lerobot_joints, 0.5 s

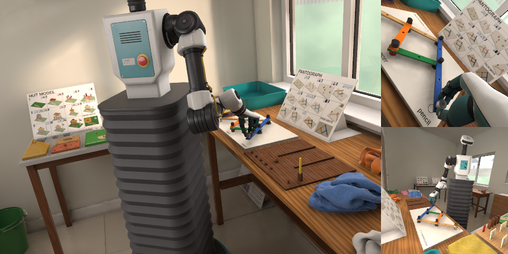R joints -33 11 120 -18 -59 49, 257 -325 72, 0 -1 -100, 82 -57 0, 11, tips 15 33 124, 24 59 125, 6 59 125, -10 43 55, -22 42 50. Torso joints 443. Base. Camera -1136 -571 634, 88 33 -34, 31 -94 -12
{"j1.pos": -33.2, "j2.pos": 10.8, "j3.pos": 120.1, "j4.pos": -18.3, "j5.pos": -59.5, "j6.pos": 48.5, "grip.pos": 12, "thumb_x.pos": 15.0, "thumb_y.pos": 32.7, "thumb_z.pos": 124.1, "index_x.pos": 23.7, "index_y.pos": 59.3, "index_z.pos": 125.1, "middle_x.pos": 5.9, "middle_y.pos": 59.0, "middle_z.pos": 125.2, "ring_x.pos": -10.0, "ring_y.pos": 43.3, "ring_z.pos": 55.5, "little_x.pos": -21.9, "little_y.pos": 42.2, "little_z.pos": 50.5, "t1.pos": 442.8, "forward.pos": 0.0, "left.pos": 0.0, "turn_left.pos": 0.0}

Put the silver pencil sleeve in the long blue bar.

{"j1.pos": -32.9, "j2.pos": 10.5, "j3.pos": 118.3, "j4.pos": -18.7, "j5.pos": -58.0, "j6.pos": 48.8, "grip.pos": 0, "thumb_x.pos": 16.0, "thumb_y.pos": 43.7, "thumb_z.pos": 120.1, "index_x.pos": 22.0, "index_y.pos": 52.7, "index_z.pos": 123.2, "middle_x.pos": 5.9, "middle_y.pos": 53.0, "middle_z.pos": 122.2, "ring_x.pos": -10.2, "ring_y.pos": 43.6, "ring_z.pos": 55.4, "little_x.pos": -21.0, "little_y.pos": 41.4, "little_z.pos": 51.0, "t1.pos": 442.8, "forward.pos": 0.0, "left.pos": 0.0, "turn_left.pos": 0.0}
